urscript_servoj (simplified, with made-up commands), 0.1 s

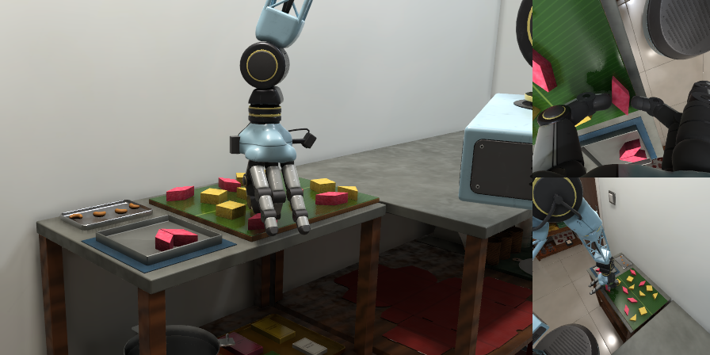R joints 33 43 19 123 -36 21 -118, 560 -139 814, -2 3 -100, -69 72 4, 30, tips 0 -27 158, 30 119 162, 0 26 160, -30 125 157. Torso joints 535. Camera 99 906 1174, 39 -89 -24, -91 -41 2
servoj([0.5705, 0.7496, 0.3386, 2.1516, -0.6238, 0.3640, -2.0563])
rq_move(206)
set_thumb([0.000, -0.027, 0.158])
set_index([0.030, 0.119, 0.162])
set_middle([0.000, 0.026, 0.160])
set_ring([-0.030, 0.125, 0.157])
set_torso([0.535])

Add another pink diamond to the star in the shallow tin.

rq_move(211)
set_thumb([0.000, -0.024, 0.158])
set_index([0.030, 0.125, 0.157])
set_middle([0.000, 0.023, 0.160])
set_ring([-0.030, 0.124, 0.157])
